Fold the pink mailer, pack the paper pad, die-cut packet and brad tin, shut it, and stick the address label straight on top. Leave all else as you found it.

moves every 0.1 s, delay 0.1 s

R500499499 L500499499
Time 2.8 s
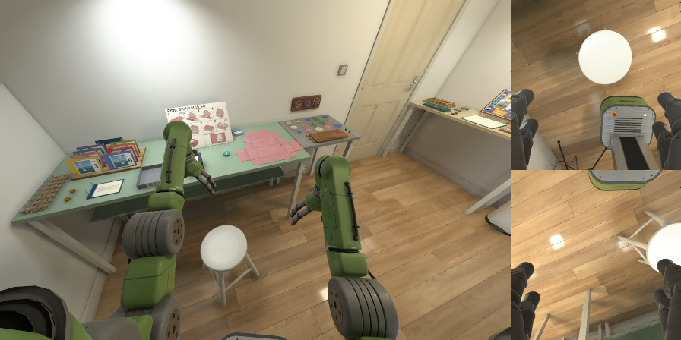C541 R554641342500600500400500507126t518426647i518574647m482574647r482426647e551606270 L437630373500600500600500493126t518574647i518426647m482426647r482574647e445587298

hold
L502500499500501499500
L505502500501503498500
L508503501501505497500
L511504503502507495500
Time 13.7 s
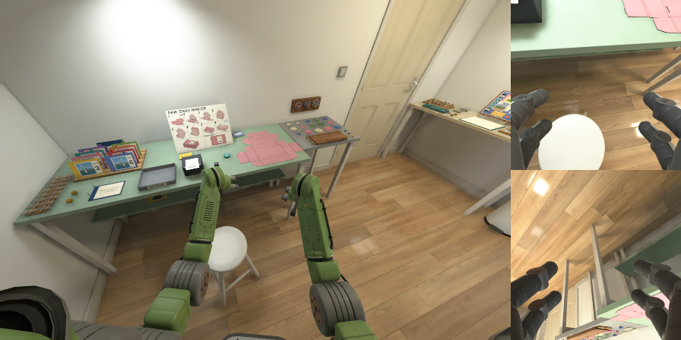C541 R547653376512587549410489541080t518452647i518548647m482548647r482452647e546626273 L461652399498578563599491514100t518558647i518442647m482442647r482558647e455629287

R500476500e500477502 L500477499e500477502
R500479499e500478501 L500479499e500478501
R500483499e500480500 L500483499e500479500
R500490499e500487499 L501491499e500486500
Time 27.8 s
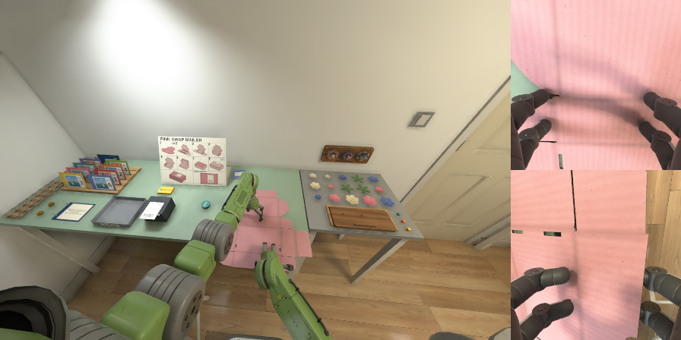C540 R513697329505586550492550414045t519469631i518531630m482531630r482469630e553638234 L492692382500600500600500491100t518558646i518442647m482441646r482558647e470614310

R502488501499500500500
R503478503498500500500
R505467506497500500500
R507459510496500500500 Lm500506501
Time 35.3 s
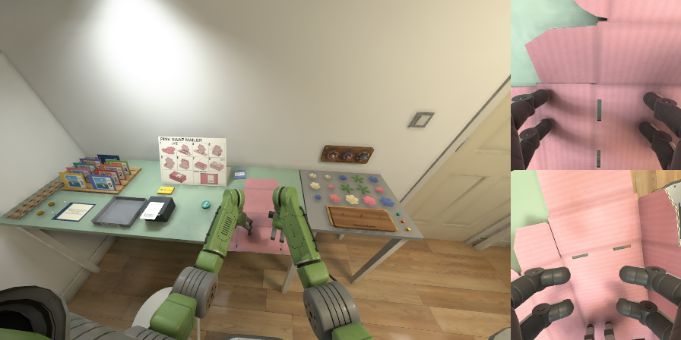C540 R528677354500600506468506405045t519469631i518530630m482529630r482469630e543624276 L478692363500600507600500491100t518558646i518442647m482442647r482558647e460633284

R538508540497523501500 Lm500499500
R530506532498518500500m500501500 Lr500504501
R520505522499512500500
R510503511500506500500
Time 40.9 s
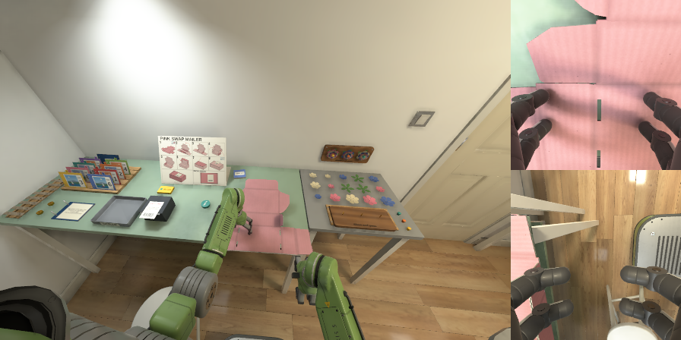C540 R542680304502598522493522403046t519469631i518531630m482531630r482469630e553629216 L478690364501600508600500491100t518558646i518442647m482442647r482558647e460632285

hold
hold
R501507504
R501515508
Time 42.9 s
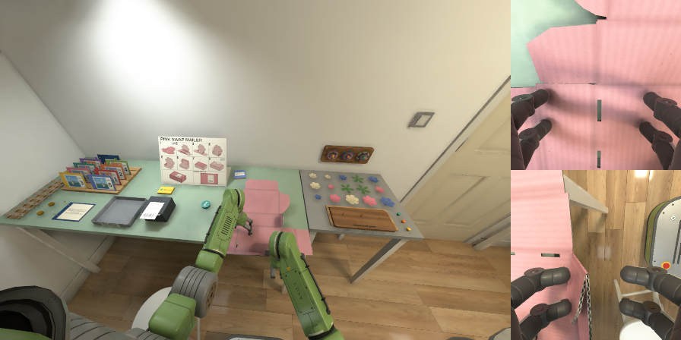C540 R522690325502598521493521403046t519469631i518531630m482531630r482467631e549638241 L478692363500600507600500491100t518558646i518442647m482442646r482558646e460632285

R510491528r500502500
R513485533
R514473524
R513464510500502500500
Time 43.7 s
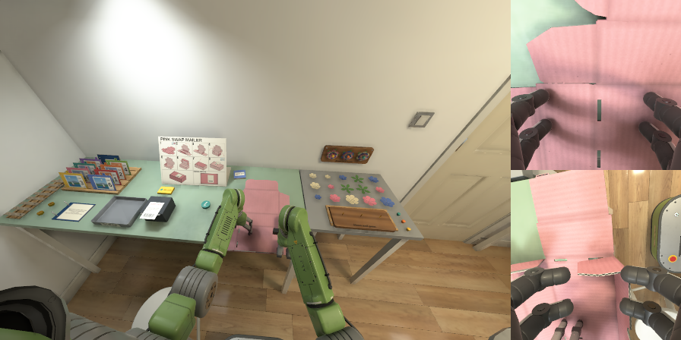C540 R529673337501598520481520404046t519469631i518531630m482531631r482469631e546632254 L478692363500600507600500491100t518558646i518442647m482442647r482558647e460632285

R501504512495534506500
R501505513495535505500
R501504513495535504500
R500504512495535504500
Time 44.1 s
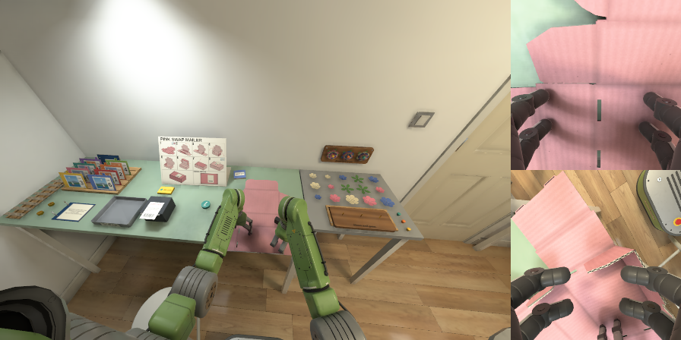C540 R530673341501599513436511424046t519469631i518531630m482531631r482469631e545632261 L478692363500600507600500491100t518558646i518442647m482442647r482558647e460632284

R500504512496535504500
R501504512496535503500
R501504511496534502500
R501504511496533502500
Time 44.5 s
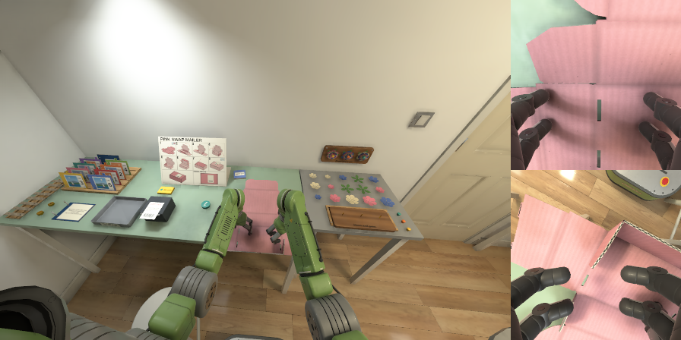C540 R529674346501600506406503466046t519469631i518531630m482531631r482469631e544632270 L478692363500600507600500491100t518558646i518442647m482442647r482558647e460632284

R500503509496526501500
R500502507498518501500
R500502503499509500500
hold
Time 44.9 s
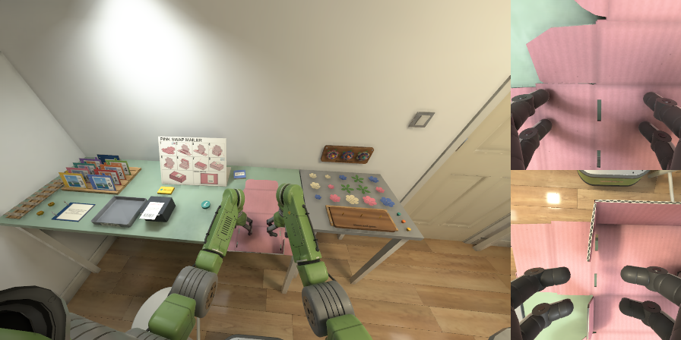C540 R529675349500600500400500504046t519469631i518531630m482531631r482469631e543631276 L478692363501600507600500491100t518558646i518442647m482442647r482558647e460632284

R501501501500500500500
R501500501
hold
hold
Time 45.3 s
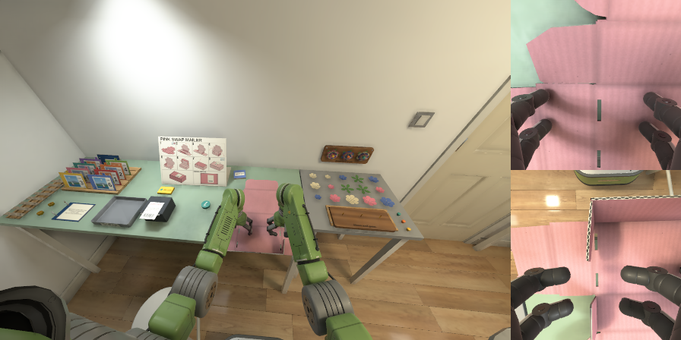C540 R530675349500600500400500507046t519469631i518531630m482531631r482469631e543631276 L478692363500600507600500491100t518558646i518442647m482442647r482558647e460632284

R500509501 Lr500503501
R501519501
R501530501
R502537502 Lm500502500
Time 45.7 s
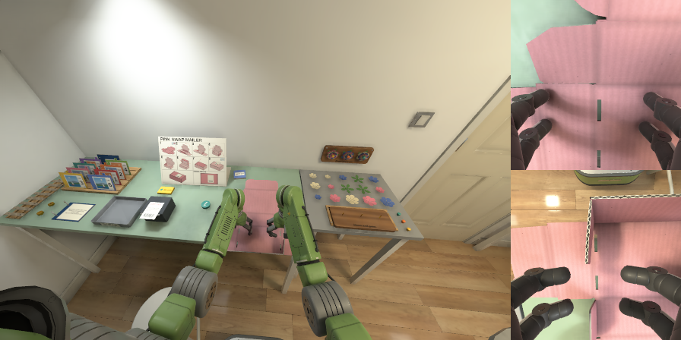C540 R530679349500600500400500507046t519469631i518531630m482531631r482469631e543632276 L478692363500600507600500491100t518558646i518442647m482442647r482558647e460632284

R502536501
R502531501
R501524501
R500518501 L500515496r500503501
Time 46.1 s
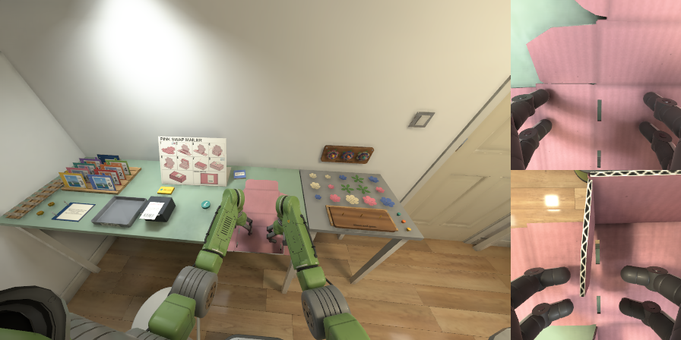C540 R530694350500600500400500507046t519469631i518531630m482531631r482469631e543637274 L478692363501600507600500491100t518558646i518442647m482442646r482558646e460632284

R500512501 L501510496501499505500
R501513499 L501503496t500497500i500502500m500505501r500499501
Rm500501501 L499489497500499504500t500491500i500508500m500509500r500492500
Ri500501503 L496475500501498504500t500488500i500512500m500512500r500489500
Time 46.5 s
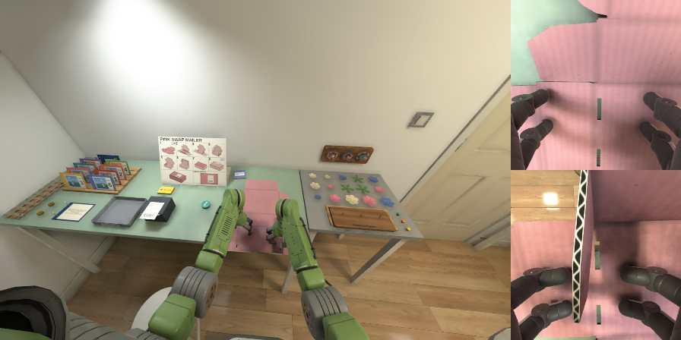C540 R530697351500600501400500507046t519469629i518531629m482530629r482469629e543638275 L478692363499600507600501492099t518557646i518442647m482444647r482559647e460632284

Rt500500502m500501502r500500502 L494469504501493502500i500512499m500511496r500490499
L492475504500488500500t500495500i500512494m500512491r500489496
Rm500502503r500500503 L492485508500480499500t500496499i500512488m500513485r500488491
Rt500501503 L493495510499472498500t500495496i500512486m500508490r500487486
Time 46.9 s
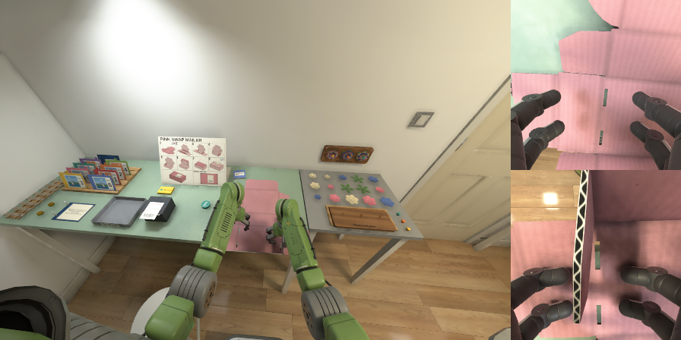C540 R530697351500600501400500507046t519469629i518531629m482530629r482469629e543638275 L475681363497600508600503502072t518546647i518457645m482459643r482546646e460629284

Ri500501504 L494501510499468498500t500493492i500504493m500503493r500492490
Ri500502504 L495502511500467498500t500492488i500503495m500501497r500496493
L495502511500467498500t500489491i500502499m500503499r500498500
L495502511500466498500t500486498i500515494m500514495r500486496
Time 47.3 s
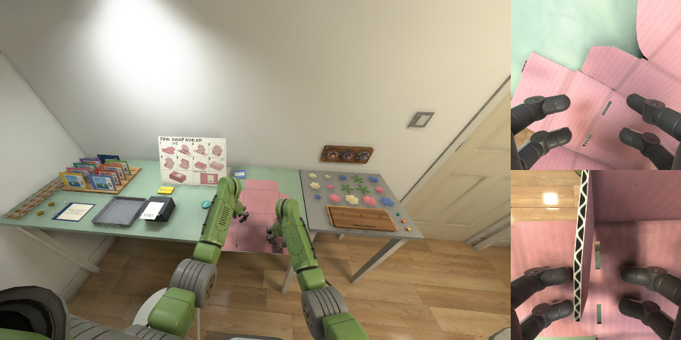C540 R530697350500600501400500507045t519469630i518531630m482530630r482469630e543638275 L473679367497600506589500545053t518537638i518468633m482468631r482532632e459628289

Rt499500502 L495503510499466498500t500502501i500500499m500501500r500499499
L495503511499467498500t500503496m500496501
Rm500503503r500499503 L495503511500467498500t500503496m500493502r500506500
L495502511500467498500
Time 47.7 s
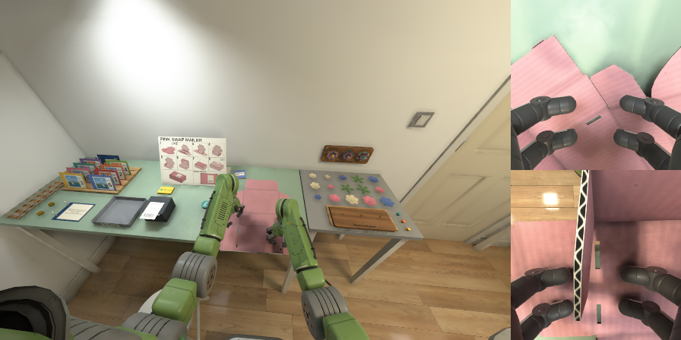C540 R530697350500600501400500507045t518469630i518530630m482530630r482469630e543638275 L471680371498600504557498582044t518532634i518472630m482472630r482528631e459627294

Ri500503504 L495502510499466498500t500499499
L495502511499466499500
Rt500500502m500504502 L495503511499467499500
L495502511499467499500
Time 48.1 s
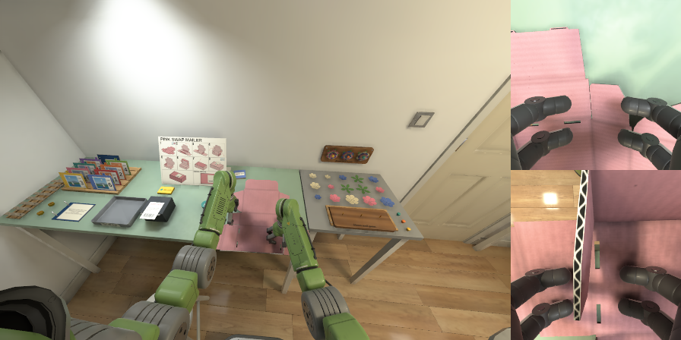C540 R530696351500600501400500507044t518469631i518530630m482530631r482469631e543638275 L468681375499600502510498599046t518531631i518469630m482469631r482531631e458626298

L495502511499467499500
Rt501499502i500504503m500505502 L495502510499469499500
L497502508500476500500
L498502506500483500500
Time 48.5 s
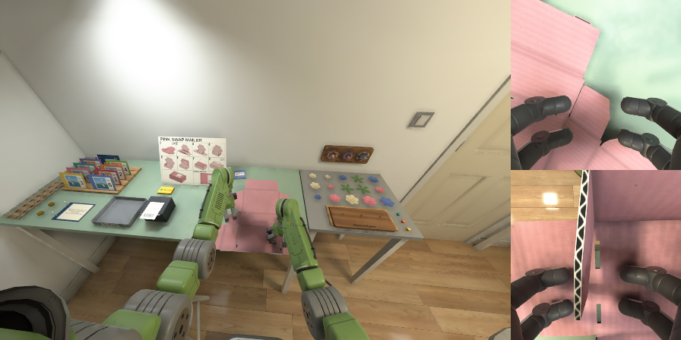C540 R530696351500600501400500507044t518470631i518530630m482530631r482469631e543638275 L466681379500600500463500593046t518531631i518469630m482469631r482531631e457624303

Ri500504504 L499502503500491500500
hold
hold
Rt500498502i500505504
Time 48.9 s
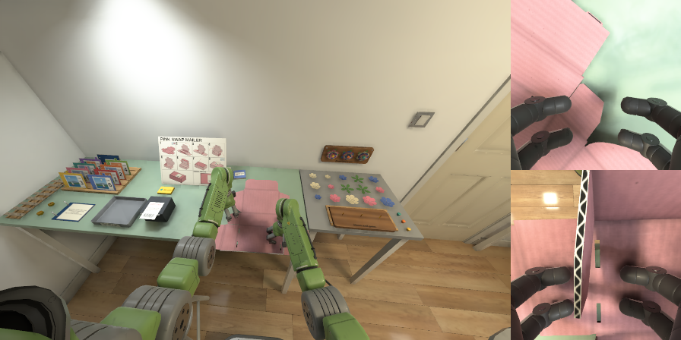C540 R530696351500600501400500507045t519470631i518531630m482531631r482469631e543638274 L465682380500600501448500585046t518531631i518469630m482469631r482531631e457624303

Rr500498502
L500501502
L501502503
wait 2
Rt499498502i500506504
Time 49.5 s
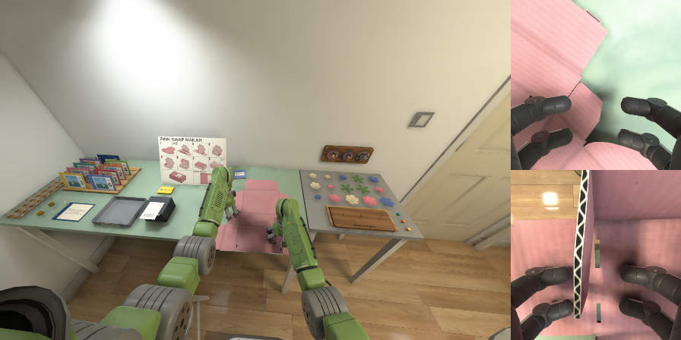C540 R530696351500600501400500507045t519470631i518531630m482531631r482469630e543638275 L466682380500600501448499586046t518531631i518469630m482469631r482531631e457624304

hold
Rr500497502 L500503501
Rt500497502 L500508501
L500516501
L501524500
Ri500507504m500505502 L502528497
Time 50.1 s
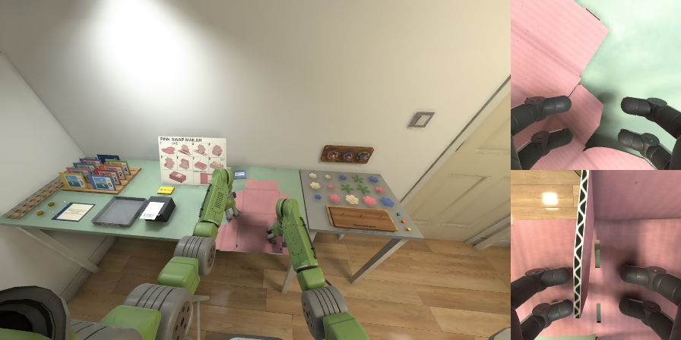C540 R530696351500600501400500507045t518469631i518530630m482531631r482469630e543638275 L465685380500600501448500586046t518531631i518469630m482469631r482531631e457624304

L505523493
L507515488
L508502484
Ri500507504 L509491482
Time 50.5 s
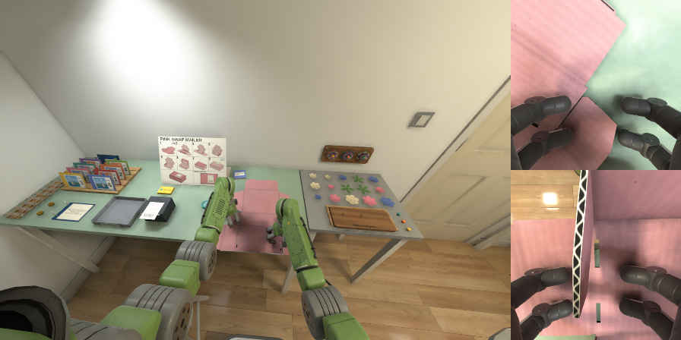C540 R530696351500600501400500507045t518469631i518531630m482531631r482469630e543638274 L467694377500600501448500586046t518531631i518469630m482469631r482531631e458628301

Rr500497503 L512482482
L516479483501500500500
Ri500508504 L524482487504500500500
L530490492506500500500
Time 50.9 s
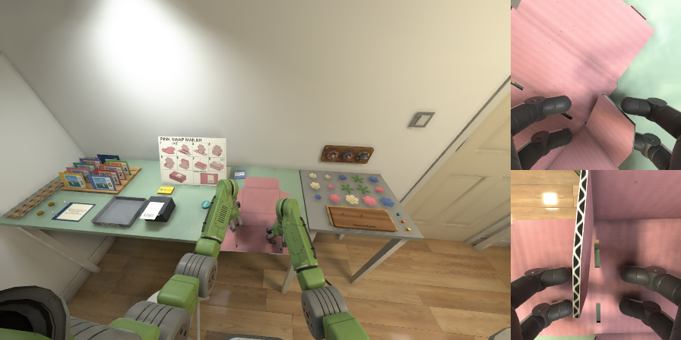C540 R530696351500600501400500507045t518469631i518531630m482531630r482469630e543638275 L472688369500600502448498585046t518531631i518469630m482469631r482533631e459632293

L534500498507500499500r500498499
L532509502507500499500
L526516505506501499500r500497499
Rt501497502 L519518507505501500500
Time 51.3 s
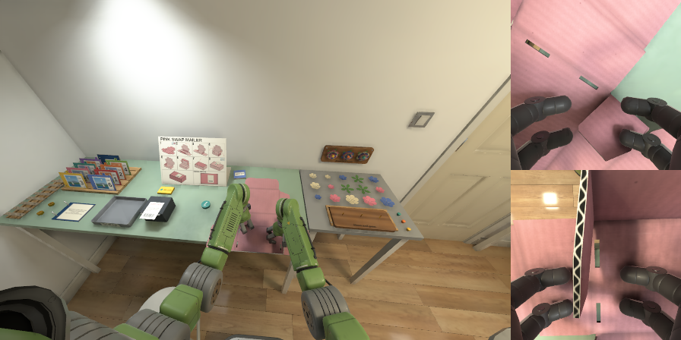C540 R530696351500600501400500507045t518469631i518531630m482531631r482469630e543638275 L485687368501599512448490585046t518531631i518469630m482469631r482532630e463635287

L512515506504500500500
Ri500508504 L505508503
L498496499499500499500
Rt500496502m500504502 L492484494495500500500
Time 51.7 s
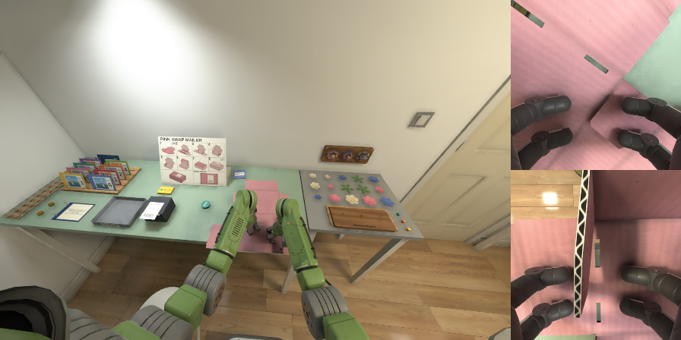C540 R530696351500600501400500507045t519469631i518531630m482532631r482469630e543638275 L491692370501598518448485584046t518531631i518469630m482469631r482530630e465636286

L486472487491501501500r500501501
Ri500508505r500496503 L482467480489502501500
Rt499496502 L481473472492505501500
Rm500503502 L479484464496509501500
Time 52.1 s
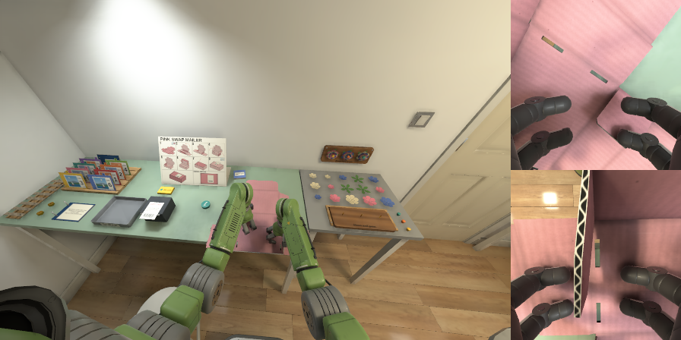C540 R530696351500600501400500507046t519469630i518531630m482532631r482469630e543638275 L485682364501600508449494586046t518531631i518469630m482469631r482530631e463634287

L478496456500513501500
L477503452503516501500
Rt500497502i500509505 L476506451504517502500
Rt500498502 L476506451504516502500
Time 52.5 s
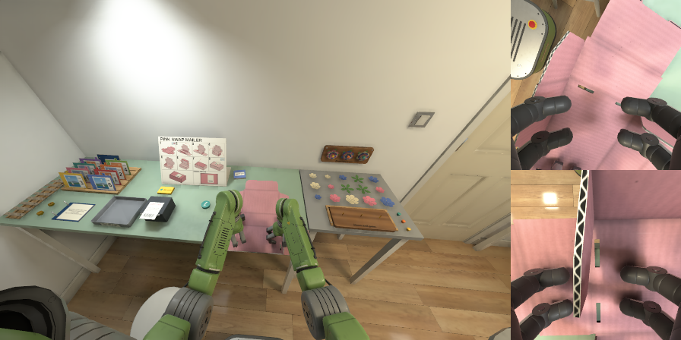C540 R530696351500600501400500507046t518468630i518531630m482532631r482469630e543638275 L476678346501600508465493593046t518531631i518469630m482469631r482530631e457638270

L477506451504516502500
L477506452505516502500
L477506453505516503500
Rt500499502 L480505457504514503500
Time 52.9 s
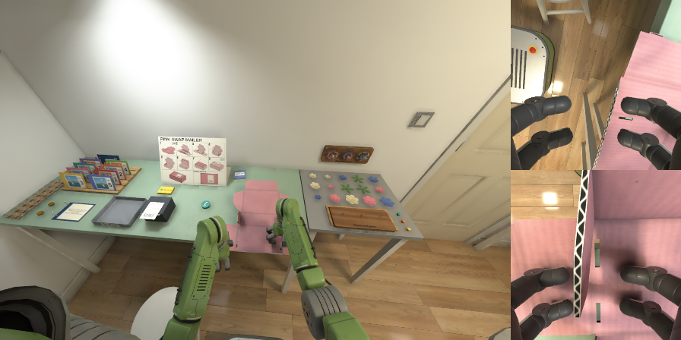C540 R530696351500600501400500507046t518468630i518531630m482532631r482469630e543638275 L466680325502599516489484598046t518531631i518469630m482469631r482530631e450642244

L485505467503511502500
L491503479502507501500
Ri500509505m500502502 L496502491500503501500
hold
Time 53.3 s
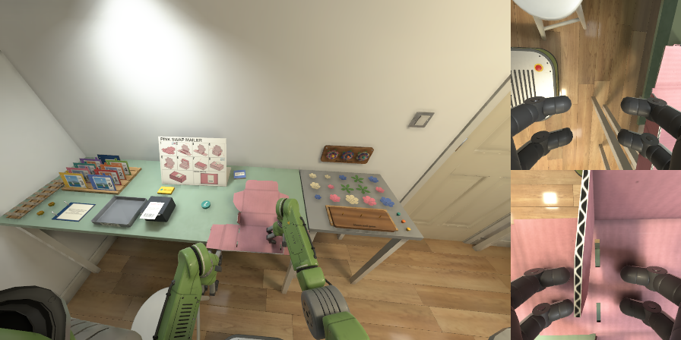C540 R530696351500600501400500507046t518469631i518531630m482532631r482469631e543638275 L459681310502598522506478597046t518531631i518469630m482469631r482530631e448640224

Rt501499502
Rr500495503
hold
hold
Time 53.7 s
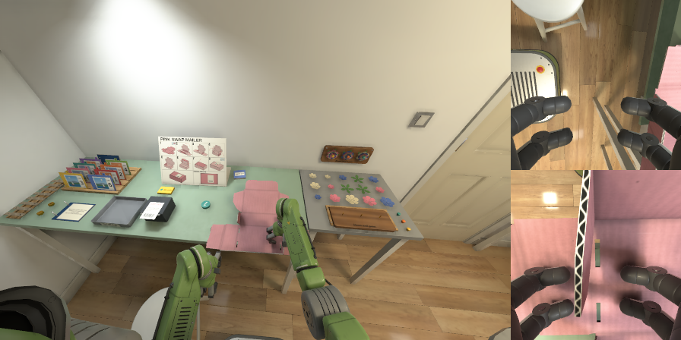C540 R530696351500600501400500506046t519469631i518531631m482532631r482469631e543638275 L459682310502598521506479598046t518531631i518469630m482469631r482530631e448639223

Rt500499502 L500505504
Rt500500502 L500512507
L501521511
Rt499500502 L501528515
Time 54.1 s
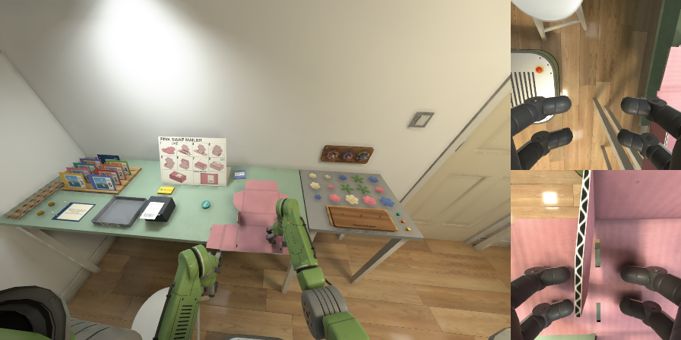C540 R530696351500600501400500506046t519469631i518531631m482532631r482469631e543638275 L459685311502598521506479598046t518531631i518469630m482469631r482530631e448640224

Ri500510504m500501501 L502525521
Rr500495502 L503515527
L506502532
L508491535
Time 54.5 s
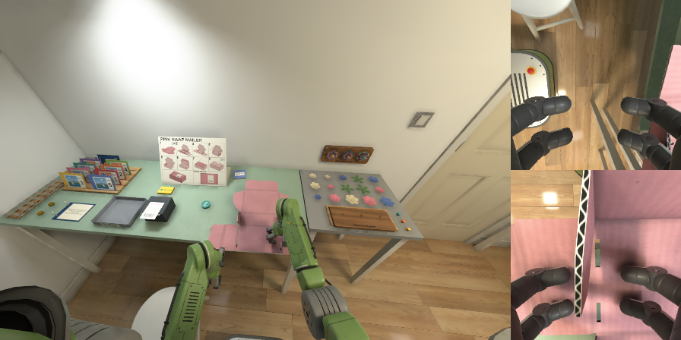C540 R530696351500600501400500507045t518469631i518531631m482532631r482469631e543638275 L460693321502598521506479598046t518531631i518469630m482469631r482530631e449643231

L514486534r500501500
L521486531
L529491521
L535496510r500502500
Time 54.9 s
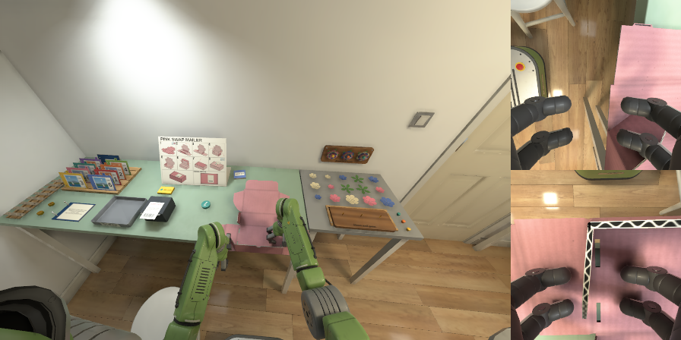C540 R530696351500600501400500507045t518469631i518531631m482532631r482469631e543637275 L467688334501598521506479598046t518531631i518469630m482469631r482530631e451644246

Rt500499501 L535501497r500502500
Rm500500501 L532506486r500502500
Rr500495502 L523508482
L514507485
